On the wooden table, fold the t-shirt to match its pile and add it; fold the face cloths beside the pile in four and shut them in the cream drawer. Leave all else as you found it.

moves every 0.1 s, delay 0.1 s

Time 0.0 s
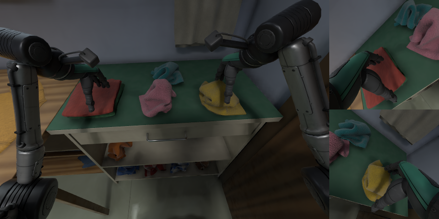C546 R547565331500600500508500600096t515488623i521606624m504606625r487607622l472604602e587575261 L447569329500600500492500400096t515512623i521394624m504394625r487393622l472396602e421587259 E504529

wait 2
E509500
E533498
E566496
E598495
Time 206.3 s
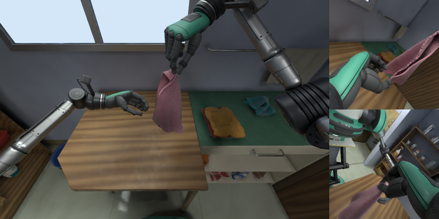C545 R510543329479597485421474444000t518540623i516554624m507545563r490543556l478542551e577546295 L481588335582537457454500411023t516469622i521433624m504430625r488428622l473426609e398579257 E500541

Lt499522504i498482503m500516487r500513493l501506499
Lt500528501i496473500m501524470r501529475l504523490
Lt501528499i495474498m502522456r502531455l506533472
Lm502511467r501517458l505528458
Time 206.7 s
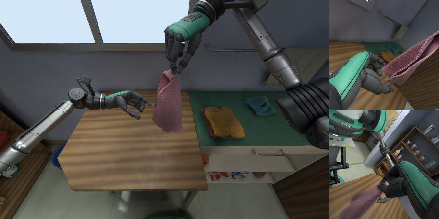C545 R510543329479597485421474444000t518540623i516554624m507545563r490543556l478542551e577546295 L481588335582537457454500411050t515495626i518410627m505451603r489450605l475442604e398579257 E500541

Lt500512497i498490497m501503483r501504474l503513465
Lm500501494r500499488l500502479
Lm500499496r500500495l500499492
Lm500499497r500499497
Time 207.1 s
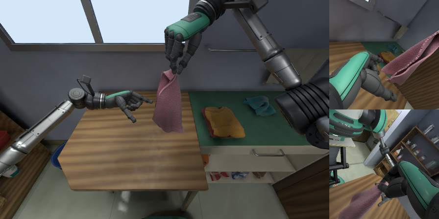C545 R510543329479597485421474444000t518540623i516554624m507545563r490543556l478542551e577546295 L481588335582537457454500411069t515511623i516398625m506457577r490460569l479462562e398579257 E500541

Lr500500498l501500498
Lt500494501i500501500l501500499
L499496499500499500500t500487501i500506500r500500499
L497491497500498500500t500483501i500510500
L496486495500496499500t500485500
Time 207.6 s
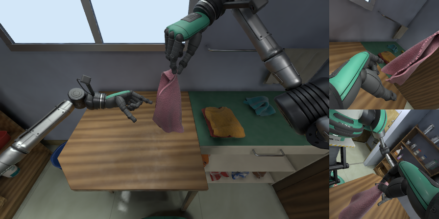C545 R510543329479597485421474444000t518540623i516554624m507545563r490543556l478542551e577546295 L481588335582537457454500411062t515506624i516402626m506456574r490460566l479461560e398579256 E500541

R500499499 L496482494500494499500t500486500i500509499
L497481493500494499500t500487501i500511500
L498481493500494499500t500487500i500512500
L499482494499494499500t500490500i500512500
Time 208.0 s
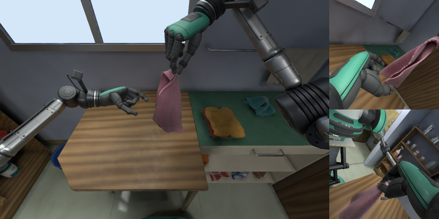C545 R510543329479597485421474444000t518540623i516554624m507545563r490543556l478542551e577546295 L479580333586537464461500408037t515487624i516415625m506456574r490460566l479461560e393576252 E500541

L499482494500494499500t500500499i499505500
L499483494500494498500t500491498i500511498m500500498r500500499l500499499
L500482494500494498500t500501500i500503500m500500499r500499500l500499500e488487492
L501482494499494498500t500498501i500504500m500500501
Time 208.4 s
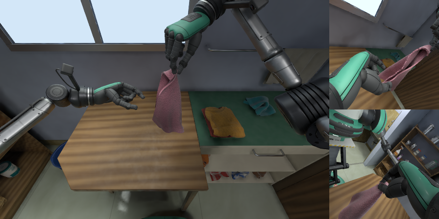C545 R510543329479597485421474444000t518540623i516554624m507545563r490543556l478542551e577546295 L479573331589535472470501405024t515479624i515426625m506456574r490460566l479461560e388572248 E500541

L503483494499495498500t500498500i500503500m500500501
L505484494500495498500t501482496i502518495m500500498r500500498l500500498
L507484495500495498500t500499500i499500500m499500500r500501500l500501500
L509484494500496498500i499495501m500500501
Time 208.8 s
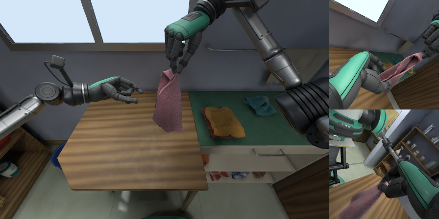C545 R510543329479597485421474444000t518540623i516554624m507545563r490543556l478542551e577546295 L480565328592532479478501402013t515473623i516434624m506456574r490459566l479460559e384566245 E500541

L511484494500496498500r500500501
L513485495499495498500
L514485495499495498500
L512487496500496498500
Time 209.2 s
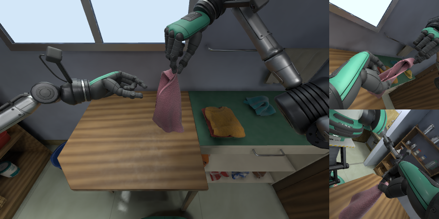C545 R510543329479597485421474444000t518540623i516554624m507545563r490543556l478542551e577546295 L485558326594530486485500401018t515476624i515430625m506456574r490460566l478461560e382562245 E500541

L509490497500497499500
L505495498
L502498499500499500500
hold
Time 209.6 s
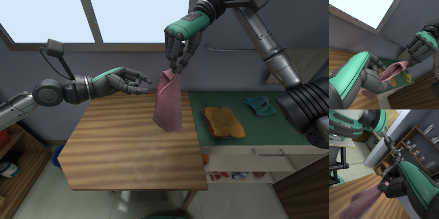C545 R510543329479597485421474444000t518540623i516554624m507545563r490543556l478542551e577546295 L489554325595528490489500401019t515476624i515430625m506456574r490460566l478461560e382560247 E500541

hold
L503501499
L507502499
L511502499
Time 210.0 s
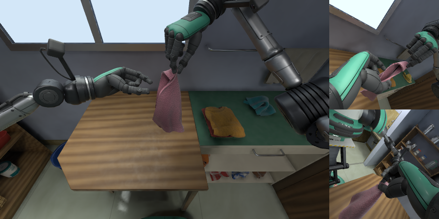C545 R510543329479597485421474444000t518540623i516554624m507545563r490543556l478542551e577546295 L489554325596528490490500401019t515476624i515430625m506456574r490460566l478461560e382560247 E500541

Ri506470483 L513503499
L514504499
L514504498
L513503498
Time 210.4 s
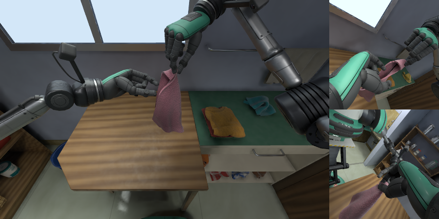C545 R510543329479597485421474444000t518540623i517554624m507545563r490543556l478542551e577546295 L495556325596528490490500401019t515476624i515430625m506456574r490460566l478461560e384564250 E500541

L513503499
L511503499500499499500e506506505
L508502499
hold
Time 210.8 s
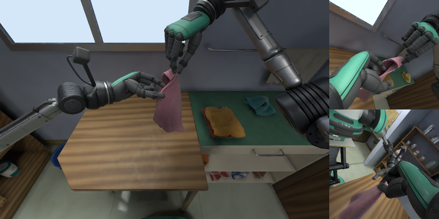C545 R510543329479597485421474444000t518540623i517554624m507545563r490543556l478542551e577546295 L500557324596527491490500400019t515476624i515430625m506456574r490460566l478461560e388568253 E500541

hold
hold
hold
hold
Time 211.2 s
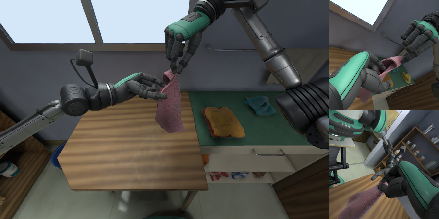C545 R510543329479597485421474444000t518540623i517555624m507545563r490543556l478542551e577546295 L501558324596527491491500400019t515476624i515430625m506456574r490460566l478461560e388568253 E500541

hold
hold
hold
hold
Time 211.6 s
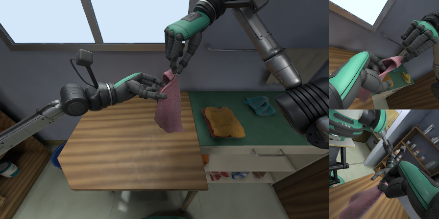C545 R510543329479597485421474444000t518540623i517555624m507545563r490543556l478542551e577546295 L501558324596527491491500400019t515476624i515430625m506456574r490460566l478461560e388568253 E500541

hold
hold
hold
hold
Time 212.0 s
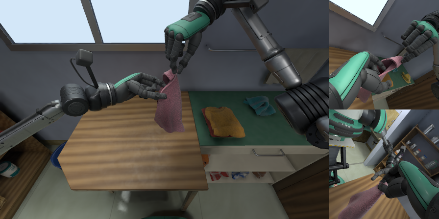C545 R510543329479597485421474444000t518540623i517555624m507545563r490543556l478542551e577546295 L501558324596527491491500400019t515476624i515430625m506456574r490460566l478461560e388568253 E500541

L499504500500501501500
L498509501500502501500
L497513501500503501500
L496516500500504502500
L496517500501504502500
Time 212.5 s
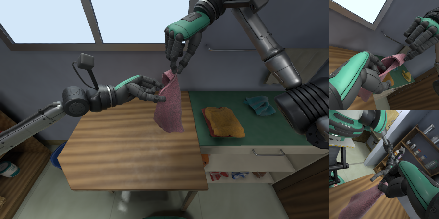C545 R510543329479597485421474444000t518540623i517554624m507545563r490543556l478542551e577546295 L500561324595528488488500401019t515476624i515430625m506456574r490460566l478461560e387568253 E500541

L496516500501504502500
L497517500500504502500
L497517501500504502500
L497517501500505502500
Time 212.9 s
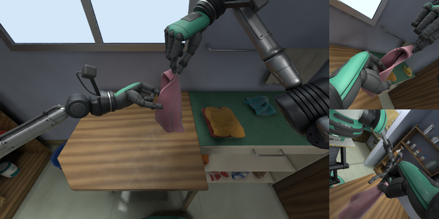C545 R510543329479597485421474444000t518540623i517554624m507545563r490543556l478542551e577546295 L499569324593531483482500402019t515476624i515430625m506456574r490460566l478461560e387568252 E500541

L497517500500506502500
L497517500501506502500
L497517501501506502500
L497517502500506502500
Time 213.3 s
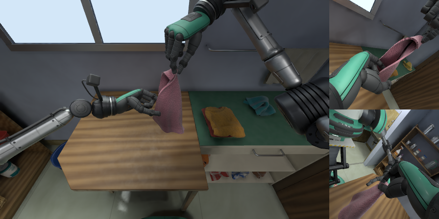C545 R510543329479597485421474444000t518540623i517554624m507545563r490543556l478542551e577546295 L497575324591534476475500403019t515476624i515430625m506456574r490460566l478461560e389571251 E500541

L497517502500506502500
L497516502501506502500
L497516503501506502500
L497517503500505501500
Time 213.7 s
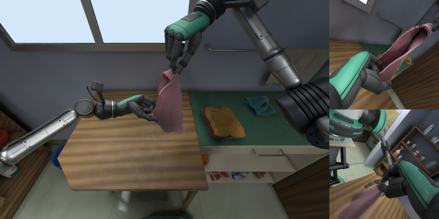C545 R510543329479597485421474444000t518540623i517554624m507545563r490543556l478542551e577546295 L496584325587537468465500406019t515476624i515430625m506456574r490460566l478461560e392575252 E500541

L497517502500503501500
L498514501500502500500
L498510501
hold
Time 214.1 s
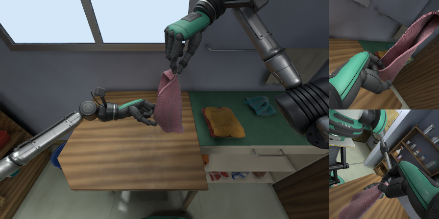C545 R510543329479597485421474444000t518540623i517554624m507545563r490543556l478542551e577546295 L494591326585538463460500408019t515476624i515430625m506456574r490460566l478461560e395578252 E500541

hold
hold
L500500501
L500500502t501492499i501507499m500500499r500500499l501499499
L500500502t500498500i500501500m499500500r500500501l501500500
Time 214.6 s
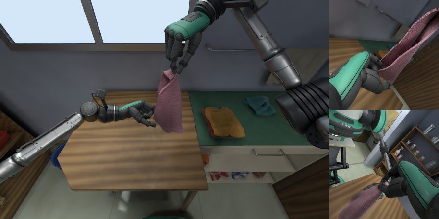C545 R510543329479597485421474444000t518540623i517554624m507545563r490543556l478542551e577546295 L494592326585537463460500408019t515476624i515430625m506456574r490460566l478461560e395579252 E500541

L500500502t500496500i500503500m499500500r500500501
L500500503t499498501i499502501m500500501r500500501
L500500503
L500500502t500496500i500504500
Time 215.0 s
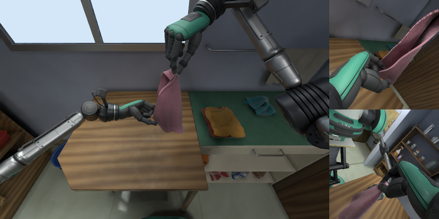C545 R510543329479597485421474444000t518540623i517554624m507545563r490543556l478542551e577546295 L494592327585537463460500408012t515472624i515433625m506457574r490460566l479461560e396579253 E500541

L500499502i500505500
Lt501489497i502511497m500500498r500500498l500499499
Lt500498500i500502500m500500499r500500499
Lt500494498i501507498
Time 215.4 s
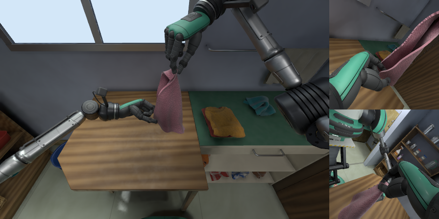C545 R510543329479597485421474444000t518540623i517554624m507545563r490543556l478542551e577546295 L494592328585537463460500408004t515467624i516440625m506457574r490460566l479461560e396579254 E500541

Lt501487495i502513495m500500497r500499498l500500498
Lt502479492i504521491r500500497
Lt502485494i503514494m500500497l501500497
Lt501489496i502511496m500500497r500500497
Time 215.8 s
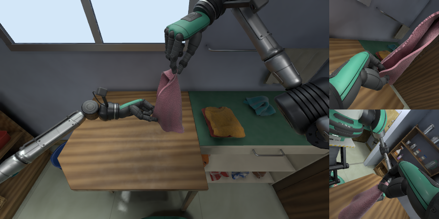C545 R510543329479597485421474444000t518540623i517554624m507545563r490543556l478542551e577546295 L494592328585537463460500408000t516461622i517446623m506456571r490459564l479460557e396579254 E500541

Lt501486494i502514494m500500497r500500497l501499498
Lt503475488i504525487m500500497l500500498
Lt504472486i506527485m500500497r500500497l500500498
Li506527485m500500497l500500498
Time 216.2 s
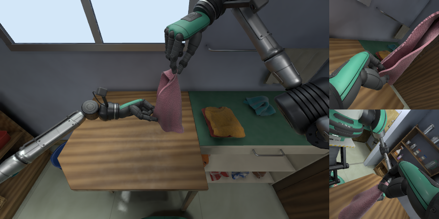C545 R510543329479597485421474444000t518540623i517554624m507545563r490543556l478542551e577546295 L494592328585537463460500408000t516460622i517447623m506456568r490460560l479460555e396579254 E500541

Lt504471485i506527484m500500497r500499497l500499498
Li506528484m500500497l500499498
Lt504471485m500499498
Lr499499499l500499499
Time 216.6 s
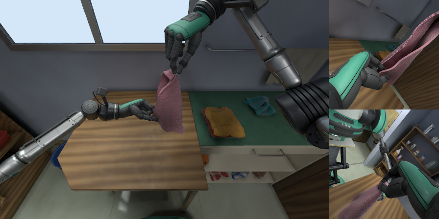C545 R510543329479597485421474444000t518540623i517554624m507545563r490543556l478542551e577546295 L494592328585537463460500408000t516460622i517447623m507456564r490459557l479459552e396579254 E500541

Lt504470485m500499499
Li506529484r500499499
Lr500498499
Lt504470484i506530483
R501500500499501500500 L499499499501500501500t504469484
R502501499498505500500e511498497 L496498499501499503500
R503502499497509501500 L493496499502498505500
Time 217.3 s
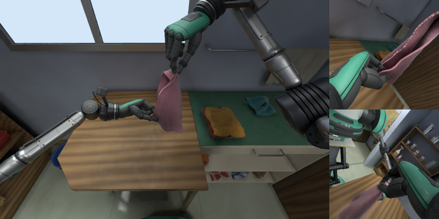C545 R510543329479597485421474445000t518540623i517554624m507545563r490543556l478542551e577546295 L494592328585538463460500408000t516460623i517447624m507455563r490457556l478458551e396579254 E500541

R505502498496513502500e520506492 L490495498503498506500
R505503498495515502500e521509490 L488494497503497507500
R505504498494515502500 L488493498503497507500
R504504499494515502500 L489493498503497507500
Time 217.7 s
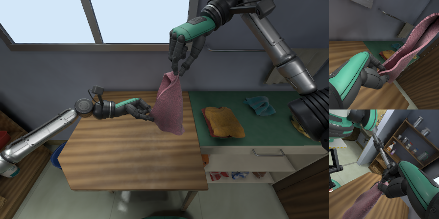C545 R512544328474595484413470461000t518540623i517555624m507545563r490543556l478542551e585549292 L490591328582547468463500407000t516460623i517447624m507455563r490457556l478458551e391574252 E500541

R504505499494515502500 L489493498503497507500
R504504498494515502500 L489493498503497507500
R504504498495515501500 L489492498503497507500
R504505498495515501500e514512487 L489492497503497507500
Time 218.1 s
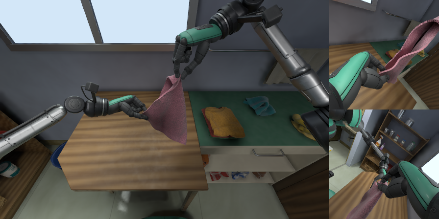C545 R513546328468593482408465485000t518540623i517555624m507545563r490543556l478542551e593553287 L485588327578556474468501405000t516460623i517447624m507455563r490457556l478458551e386568250 E500541

R504505498494515502500e514512486 L489492497503497507500
R503506499494515502500e516508485 L490492498503497507500
R503506499494515502500 L490492498503497507500
R503506498495515502500 L491492498504497507500
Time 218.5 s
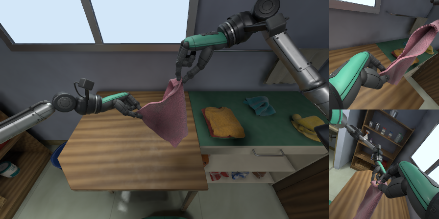C545 R515548327462591482408463509000t518540623i517555624m507545563r490543556l478542551e599557281 L480586326573566480472502404000t516460623i517447624m507455563r490457556l478458551e383561248 E500541

R503506497495515502500 L491491498504497507500
R503506498494515501500 L491491498503497507500
R502506498494515501500 L491491498503497507500
R502506498495515502500 L491491498503497507500
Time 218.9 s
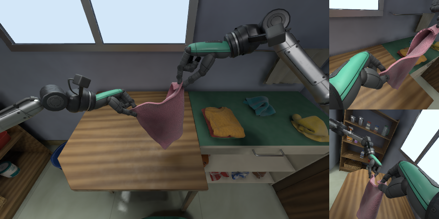C545 R516551327456588484413462533000t517540623i517555624m507545563r490543556l478542551e606559274 L475582326566574487476504403000t516460623i517447624m507455563r490457556l478458551e380556246 E500541

R502507498495515502500 L491491498503497507500
R501507498494515501500 L492491498503497507500
R500507497494515501500 L492490498503497507500
R500507498495515502500 L492491498503497508500
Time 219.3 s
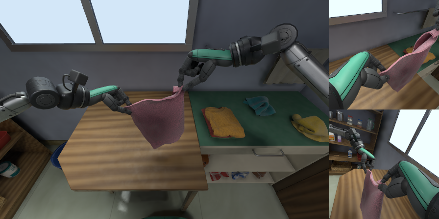C545 R516554326451586487424464554000t517540623i517555624m507545563r490543556l478542551e612560267 L471579325559581494480507402000t516460623i517447624m507455563r490457556l478458551e378552244 E500541

R501508498495515502500 L493491497503497507500
R501508498494515501500 L493490497503497507500
R500508497494515501500 L493490498503497507500
R500507497495515502500 L493490498503497507500
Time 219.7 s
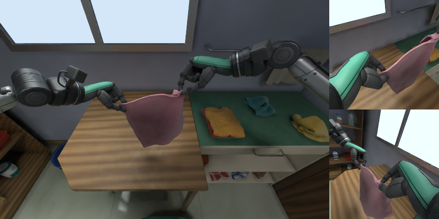C545 R516558325446584492440468573000t517540623i517555624m507545563r490543556l478542551e616558261 L468575325550587500484509402000t516460623i517447624m507455563r490457556l478458551e377548243 E500541

R500508498495515501500 L494490498503497507500
R500509498494515501500 L494490498503497508500
R499509498494515501500 L494490498503497508500
R498508498494515501500 L494489498503496507500
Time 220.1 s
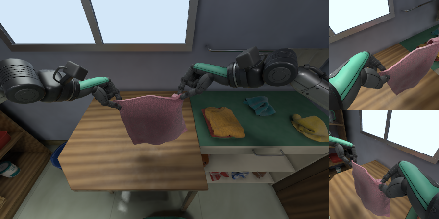C545 R516561325443582497456472585000t516540623i517555624m507545563r490543556l478542551e619557258 L465572324541591506487512402000t516460623i517447624m507455563r490457556l478458551e377547244 E500541

R498508497494515501500 L495489498503496507500
R498507498495514501500 L495490498503497506500
R499506498496511501500e499502502 L497492498502498505500
R499504499497507500500e499500502 L498495499502499504500e499497503
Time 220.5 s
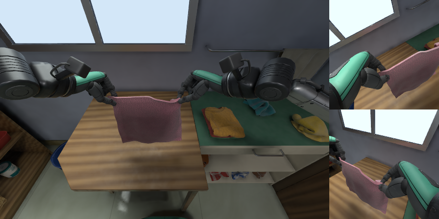C545 R515565324441581504479480596000t516540623i517555624m507545563r490543556l478542551e618558257 L462567323530595513491516402000t516460623i517447624m507455563r490457556l478458551e377546245 E500541

L499498500
R500499500500501500500 L499499500500500500500
hold
hold
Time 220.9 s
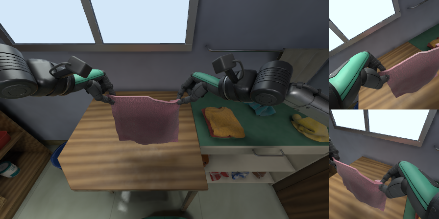C545 R514566324441581506485483597000t516540623i517555624m507545563r490543556l478542551e618558258 L461566323526595515492517402000t516460623i517448624m507455563r490457556l478458551e377545245 E500541

hold
hold
hold
hold
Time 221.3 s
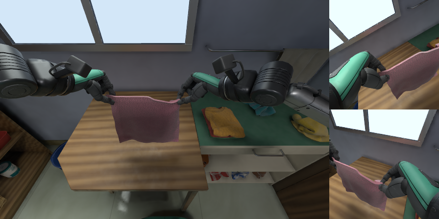C545 R515566324441581506486483597000t516540623i517555624m507545563r490543556l478542551e618558258 L461566323527595514492517402000t516460623i517447624m507455563r490457556l478458551e377545245 E500541

hold
hold
hold
hold
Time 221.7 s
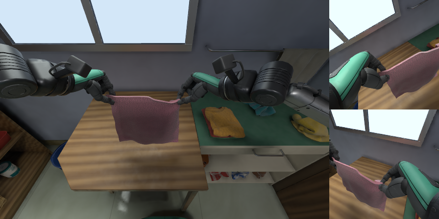C545 R515566324441581506486483597000t516540623i517555624m507545563r490543556l478542551e618558258 L461566323527595514492517402000t516460623i517447624m507455563r490457556l478458551e377545245 E500541

hold
hold
hold
hold
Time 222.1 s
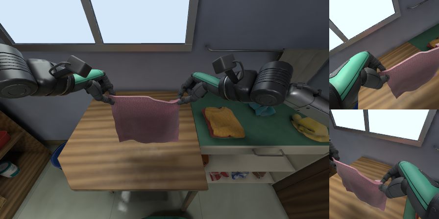C545 R515566324441581506486483597000t516540623i517555624m507545563r490543556l478542551e618558258 L461566323527595514492517402000t516460623i517447624m507455563r490457556l478458551e377545245 E500541

R500504500 L499506500
R499508500500500499500 L499512500
R499512500500500498500 L500518500
R499514500 L500521501
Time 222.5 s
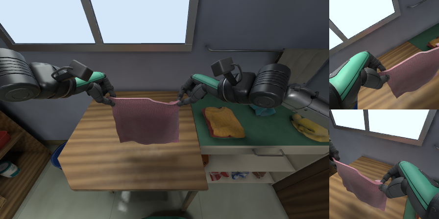C545 R514567324442581506486483597000t516540623i517555624m507545563r490543556l478542551e618559258 L461568323527595514492517402000t516460623i517447624m507455563r490457556l478458551e377545245 E500541

R499516501501500498500 L499522501
R499516501 L499521502
R500517504499501498500 L499520504500499500500
R500518508 L500519508499499500500
